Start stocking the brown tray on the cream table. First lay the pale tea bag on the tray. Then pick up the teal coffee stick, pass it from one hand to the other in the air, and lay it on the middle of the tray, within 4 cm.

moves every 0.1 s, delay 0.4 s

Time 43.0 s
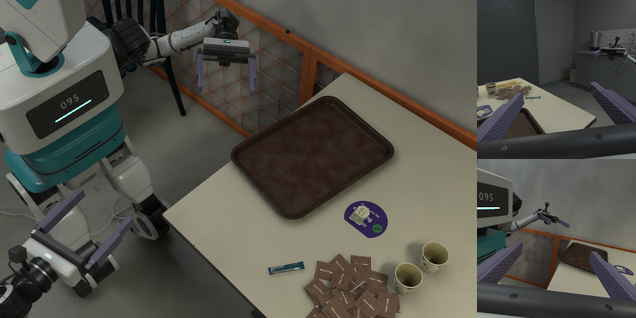C553 R421730394553507585585500447128e330763370 L485738486501507400401484498128e421771568

hold
L505503496501499500500
L514506491503497501493
L525511484505494501500
L534516477507492501488
L540518473508491502500
L542519473509490502495
L543520473509490502500
L543520472508490502495
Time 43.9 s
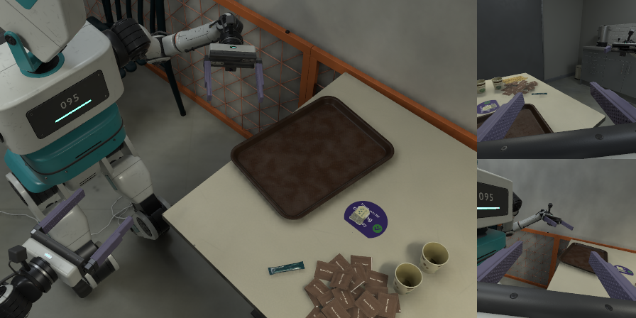C553 R421730394553507585585500447128e330763370 L495742479508514401402483489116e428769570

L543519472509489502500
L542519473509489501495
L542519473508490501500
L542519472508490502495e547462493
L537517476508491502500
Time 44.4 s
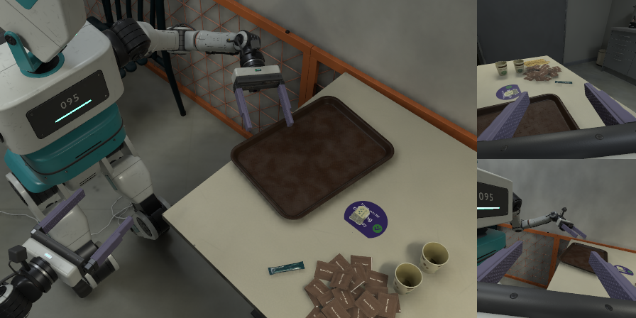C553 R421730394553507585585500447128e330763370 L516752464523529407406483472106e445763571

L529513481506493501500
L525511485505493501500
L526511486505493501495e522492481
L528512485505494501500e516519471
L529513482505494501500e514532462
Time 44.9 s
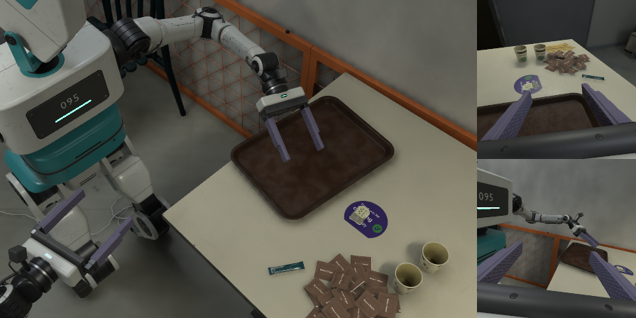C553 R421730394553507585585500447128e330763370 L537762449536544418412486454096e470744567

L530514479506493501495e514528457
L534517476508491502500e516523449
L537520474508491502497
L535524475508491502500
L530525478508491501500
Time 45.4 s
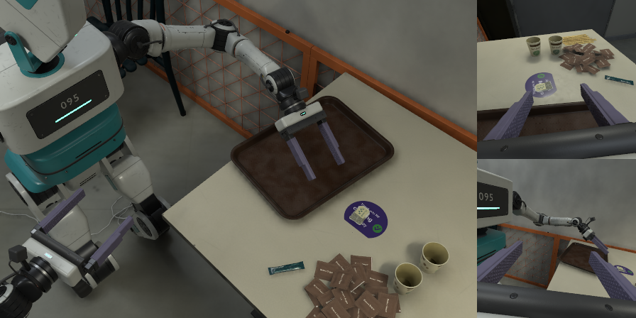C553 R421730394553507585585500447128e330763370 L552769440545552427419490443086e481746553

L522523482507492501500
L515521487505494501500
L509516492504496500500
L504511495502497500500
hold
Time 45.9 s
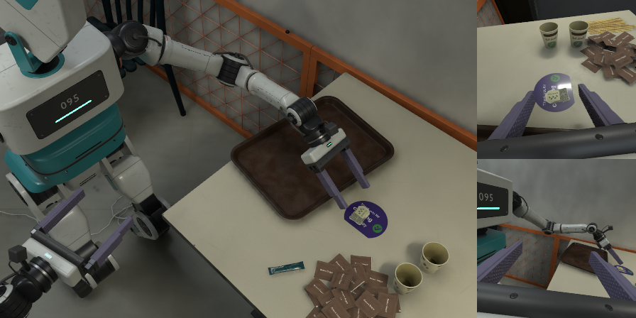C553 R421730394553507585585500447128e330763370 L571783426554565446430497428083e488754520

hold
L500500500
hold
hold
L501502499
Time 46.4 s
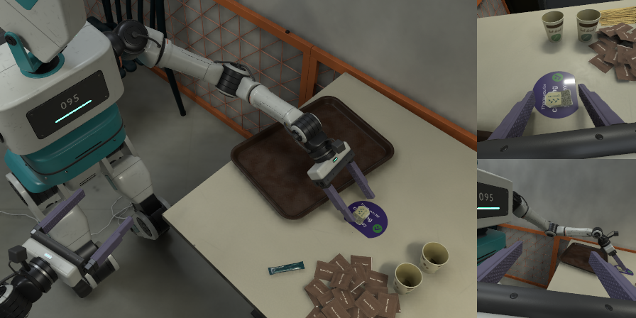C553 R421730394553507585585500447128e330763370 L574788424556567450434500425083e488754514

L502505498
L502505498
L502505498
L502505498501501500500
L502505498
L502504498
L501504499
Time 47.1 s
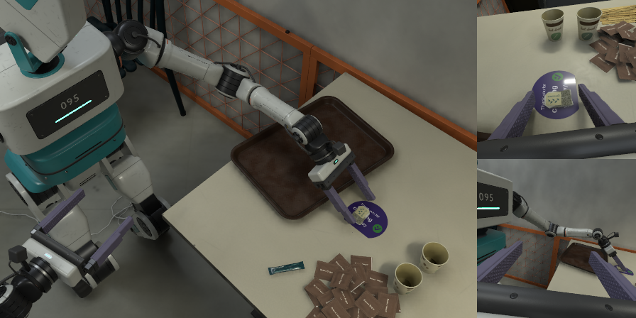C553 R421730394553507585585500447128e330763370 L575789423556567450434500425083e488754513

L500504500
L500504500
L500504500
L500504500
L500503500
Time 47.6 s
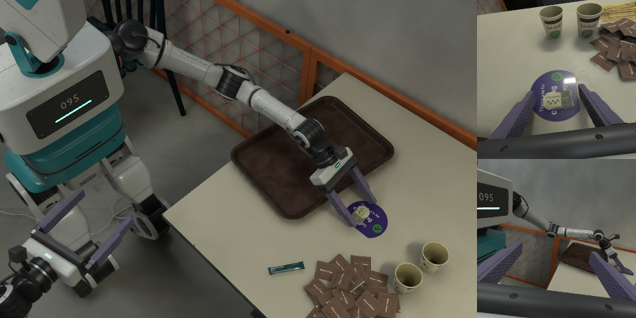C553 R421730394553507585585500447128e330763370 L576792422555567450433500426083e488755511

L500500500
L500500500500500500500
hold
hold
hold
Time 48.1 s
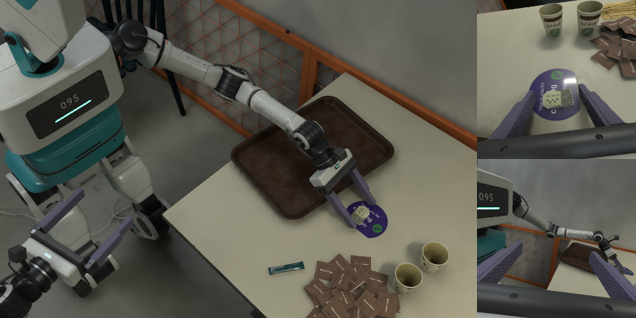C553 R421730394553507585585500447128e330763370 L576793422555567450433500426083e488755511

hold
L500500500500500500463
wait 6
L500497500
L500490501
L498481502
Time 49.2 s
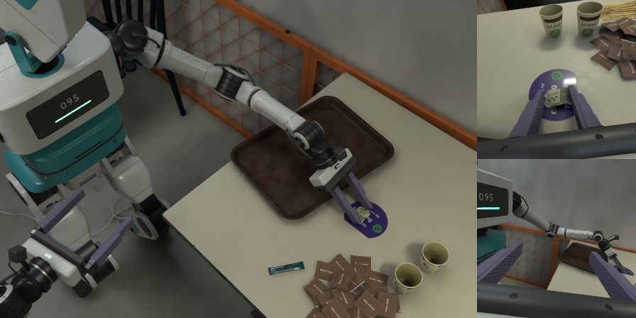C553 R421730394553507585585500447128e330763370 L575793422555567450433500426046e488755511

L495477503
L495480503
L496486503
L497493502
hold
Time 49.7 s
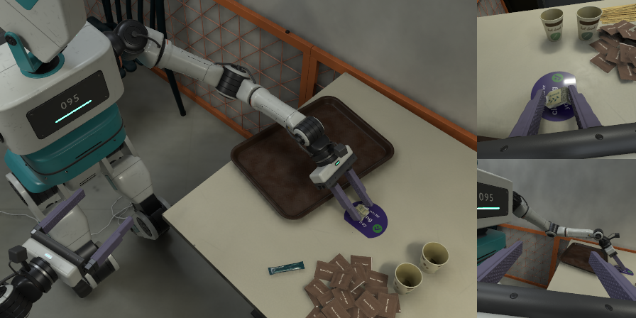C553 R421730394553507585585500447128e330763370 L575787423555567450433500426046e489753513

L500500500
hold
hold
L493499504
L484498509501500500500
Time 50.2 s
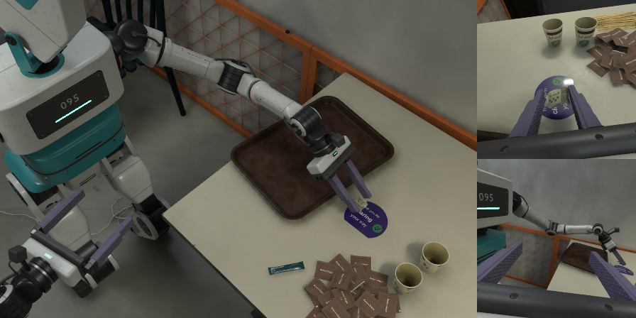C553 R421730394553507585585500447128e330763370 L573782424555567450433500426046e489752515

L474497517502500501500
L464496523501500502500
L457496527501500503500
L454497528502500503500
L459504526502500503500
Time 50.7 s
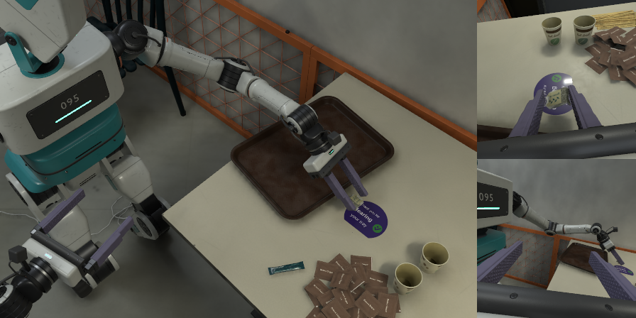C553 R421730394553507585585500447128e330763370 L568781427555567451433501426046e488753522

L465515522502500503500
L475523516502500503500
L486525509
L493521504
L496514502501500501530
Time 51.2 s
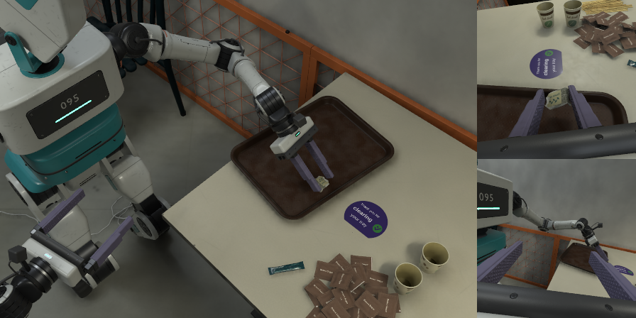C553 R421730394553507585585500447128e330763370 L546781442553571453433500426046e484751544

L498508501
hold
hold
hold
hold
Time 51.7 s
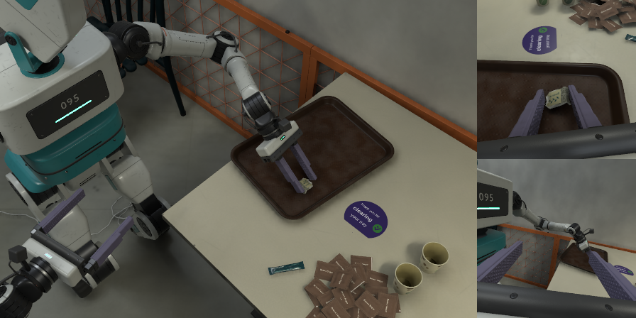C553 R421730394553507585585500447128e330763370 L540791446551573454433500425046e481752547

hold
hold
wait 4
R510505499499502502495 L499490500
R523512499498505503485 L497479502499502500497
R535518498496508505500 L492468506499506499500
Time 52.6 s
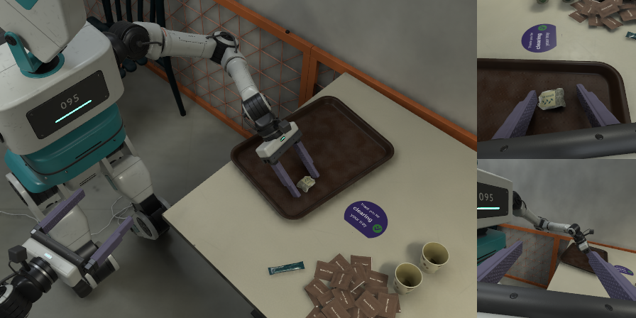C553 R421730394553507585585500447128e330763370 L540792446551573455433500425076e481752547

R541522497495510506475 L486463509499509499489
R532517498497508505500 L486473508499508500500
R520510499498505503500 L489487507499506500500
R514507498498504502500 L491493506499505500500
R513507499498503502500 L491494505500505500500
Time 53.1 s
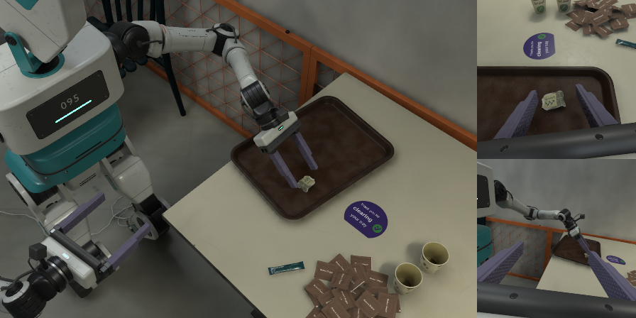C553 R433736393559514579580502440113e333763369 L537781448549572451429500430065e482747551

R513507499499503502500 L492494505500505500500
R513507499499504502500 L491494506499504500500e496475512
R513506499498504502500 L491493507499504500500e494479512
R516509499498504502490 L488492505499507500492e491498510
R526514498498506504500 L482490508499510500500e481535510
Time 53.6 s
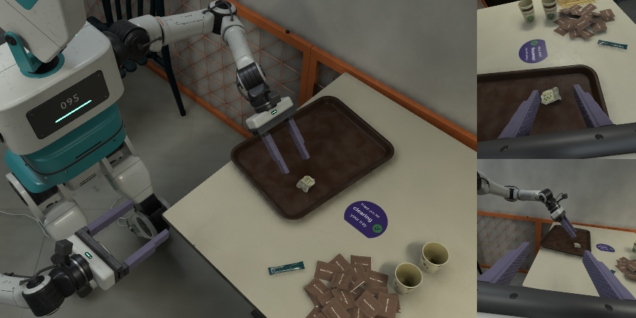C553 R444742392565520574574504433103e338762369 L531774452544571445422500438065e481734560

R533517498497507505500 L478487515499511499500e473549511
R538520498495509506482 L475484518499513499493e473539509
R544524496495511507500 L471483519499515499500e473531508
R549525496495511507490 L472484518498515499496e476524506
R550526496494512507500 L476487515499513499500
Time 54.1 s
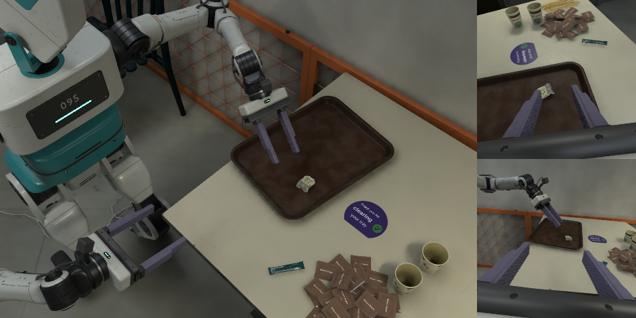C553 R455747391570526567568506427093e343762369 L523769456536570438414499449057e475733567

R549526496494512507490 L481490511499510500500
R548526496495512507500 L487493507499507500500
R549526496495512507490 L493496504500505500500
R549527496494512507500
R546527496494512507494 L500499500500500501497
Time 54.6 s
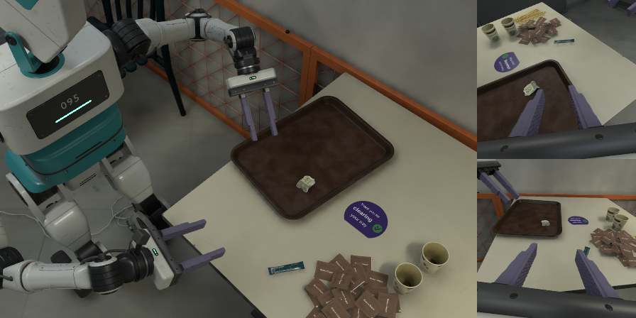C553 R480761389576542549552507415064e358759371 L509761466521567429404500473046e462749571

R542528496494512507500 L500500500
R536528496495512507500 L500500500500500500500
R528526497496510506500
R519521497496508504500
R512515498497506503500
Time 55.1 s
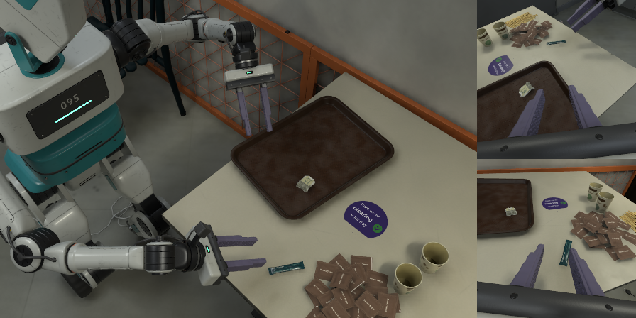C553 R507776387578556529532504405048e379751379 L507759468516567427402500478046e460751571

R506509499
R503503500
hold
R500500500
hold
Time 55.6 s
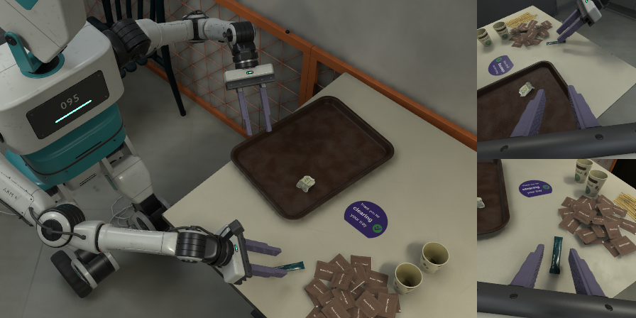C553 R518787386575564514518500402048e393744390 L507759468516567427402500478043e460751571

R501504500
R504511500
R505513500
R504511500
R503507500
hold
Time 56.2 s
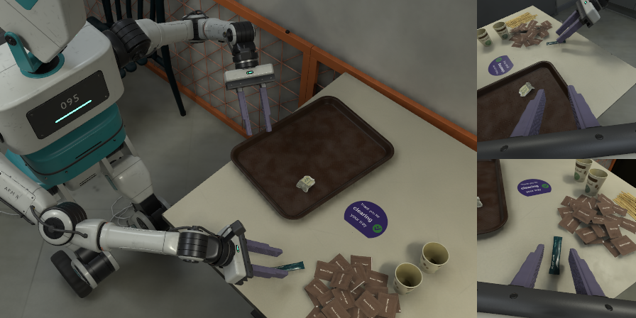C553 R519788385575564514518500402048e394743391 L507759468516567427402500478043e460751571

hold
hold
R500501500500500500465
hold
hold
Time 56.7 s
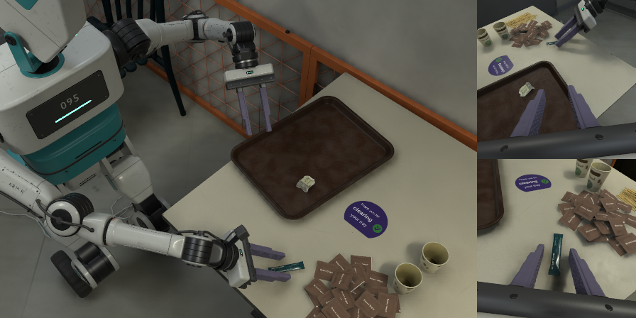C553 R521793385575564514518500402048e398742396 L507759468516567427402500478043e460751571

hold
hold
hold
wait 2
R500496500
R499488500
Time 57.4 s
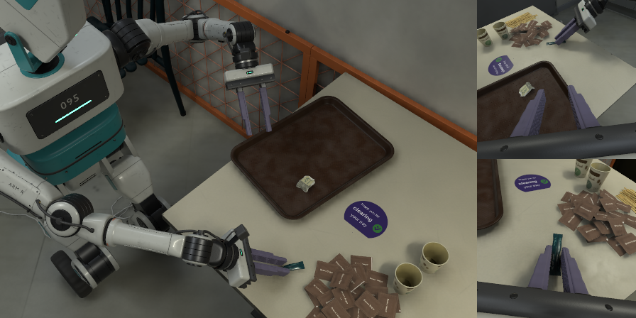C553 R521793385576564513517500402013e398742396 L507759468516567427402500478043e460751571

R499477502
R498469505
R497470506
R497478506500500500500
R498488504
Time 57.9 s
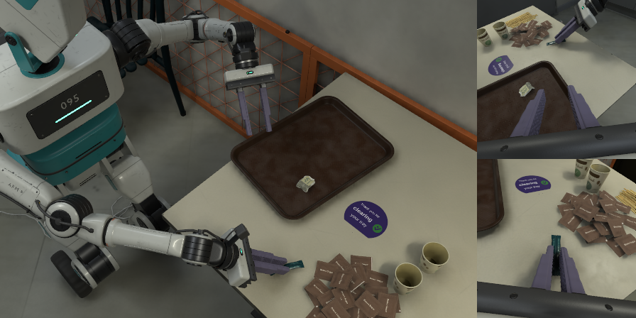C553 R520789385575564514518500402013e396741393 L507759468516567427402500478043e460751571

hold
hold
R500500500500500500500
hold
hold
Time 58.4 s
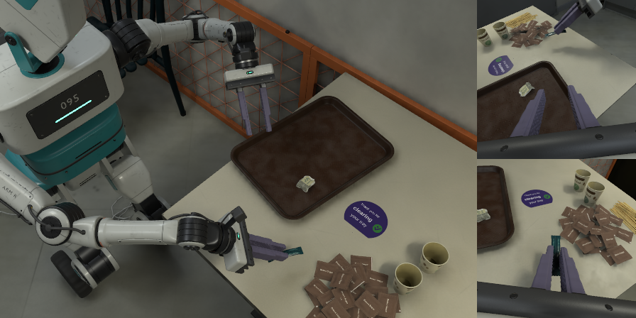C553 R519778388575564513517500402013e394740389 L507759468516567427402500478043e460751571

hold
R497498506499497500500 L499501499500502499500
R493496514499493499500e495507497 L498502497500504499500
R488493522498488499500e493510496 L497502496500506499500
R485492528497485499500e492508494 L496503494500508498500
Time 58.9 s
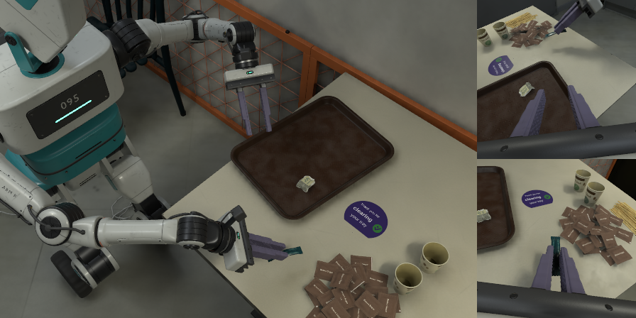C553 R519778388575564513517500402013e394740389 L507759468516567427402500478043e460751571

R484491531497484499500 L495503493500510497500
R483491533498483499500 L494504493500511497500
R482490533498482499500 L494504492500511496500
R482490533498482498500 L494504492500512496500
R483490533498482498500 L494504492500512497500
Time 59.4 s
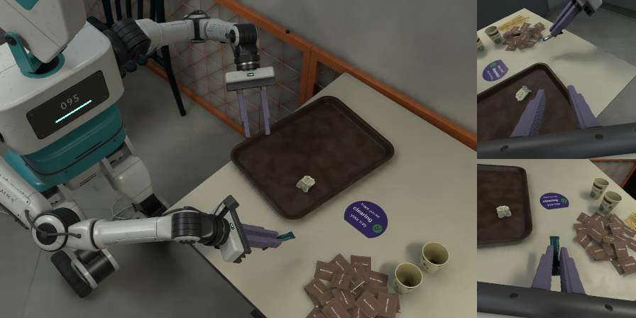C553 R514774399573564525536495407013e390744386 L505761465510566426401503489043e462750571

R483490533497482499500 L495504492500511497500
R482490533497483499500 L494504493500511497500
R482490532497483499500 L495503494499510497500
R483491531498483499500 L496503494499509497500
R484491530498484499500 L496503495500508498500
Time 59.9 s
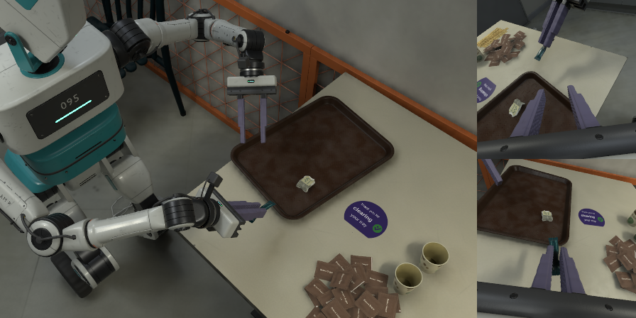C553 R505769416564563543562490422013e389745385 L502763461499566425401509509043e465748569

R486493525498487499500 L497502496500506498500
R489494519498489499500 L497502497500505499500
R492496514499492500500 L498501497500504499500
R495497510500495500500 L499501498
R497499505500497500500 L499500499500501500500
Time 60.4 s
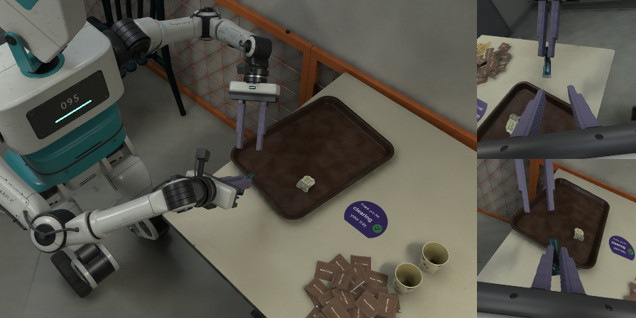C553 R495764435548565559584484448013e392742387 L499765458487566426405514529043e470745567

hold
hold
hold
hold
hold
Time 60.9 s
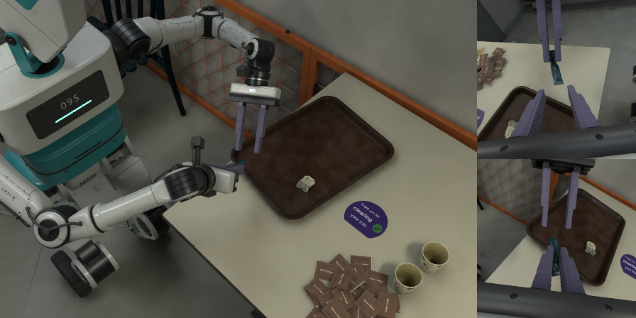C553 R492762441542566563589482459013e393741388 L498765457484566427407515534043e471743567

hold
hold
hold
hold
hold
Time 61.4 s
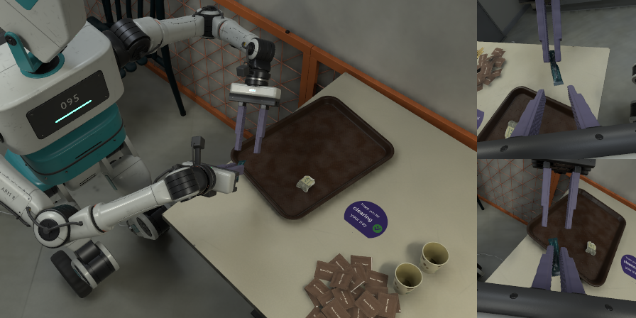C553 R492762441542566563589483459013e393741388 L498765457484566427407515534043e471743567

hold
hold
hold
hold
hold
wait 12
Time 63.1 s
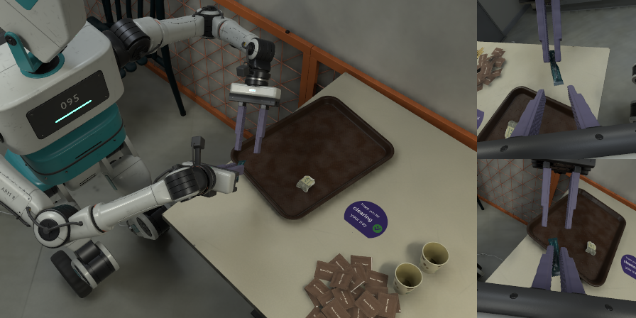C553 R492762441542566563589483458013e393741388 L498765457484566427407515534043e471743567

hold
hold
hold
hold
hold
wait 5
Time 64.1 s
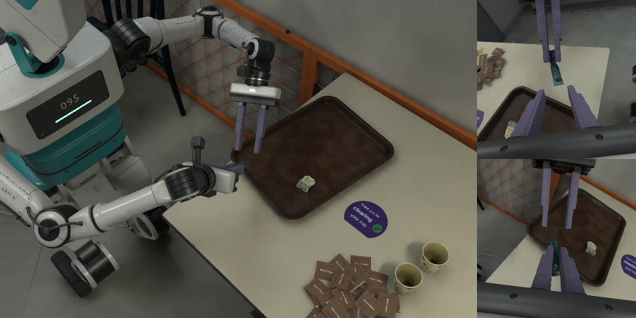C553 R492762441542566563589483458013e393741388 L498765457484566427407515534043e471743567

hold
hold
hold
hold
hold
hold
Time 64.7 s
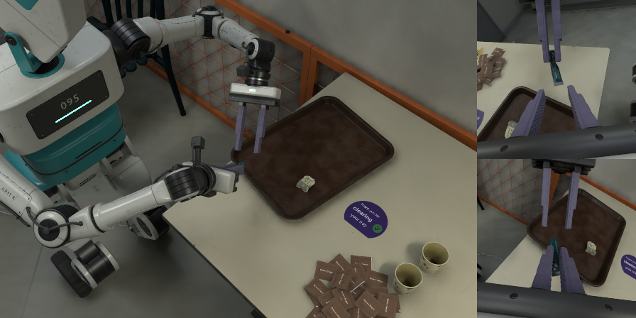C553 R492762441542566563589483458013e393741388 L498765457484566427407515534043e471743567

L496503493498498501500
L492505485496496503500
L490503479495495504500
L491500476495495504500
L493498480496497502500e505496497
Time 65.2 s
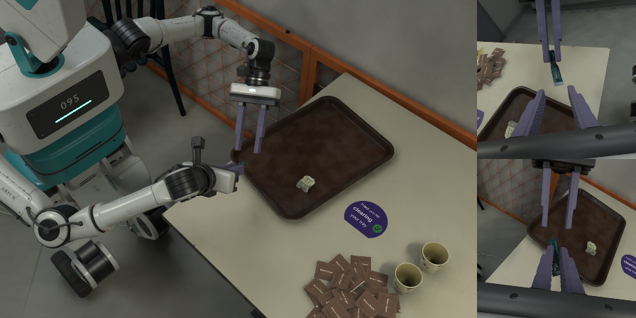C553 R492762441542566563589483458013e393741388 L498766455485565426407515532043e471744567

L497498487497498501500e504495498
Re501502502 L499499494
hold
hold
L500500500500500500471
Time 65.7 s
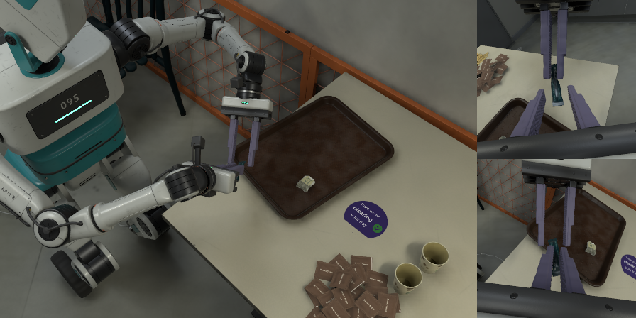C553 R492762441542566563589483458013e393741388 L493766445487559420404512525043e472744566

hold
hold
hold
hold
hold
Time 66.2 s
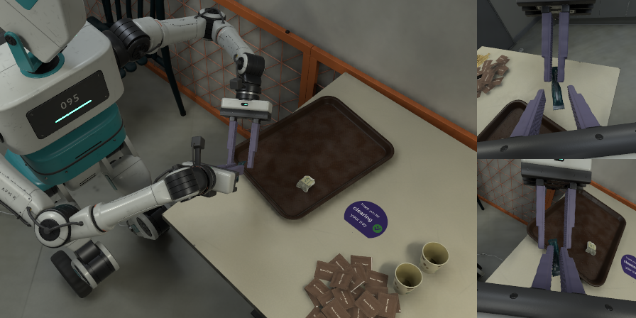C553 R492762441542566563589483458013e393741389 L493766445487558420404512524035e472744565

hold
hold
hold
hold
hold
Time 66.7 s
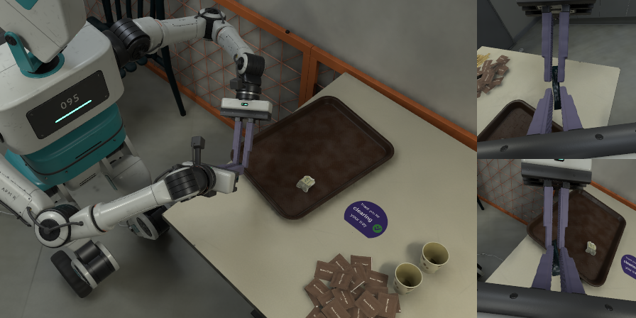C553 R492762441542566563589483458013e393741389 L493766445487558420404512524014e472744565

hold
hold
hold
hold
hold
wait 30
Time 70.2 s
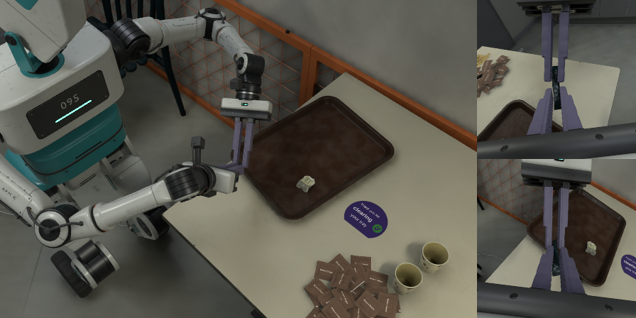C553 R492762441542566563589483458013e393741389 L493766445487558420404512524014e472744565

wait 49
L500500500500500500493
hold
hold
hold
hold
hold
hold
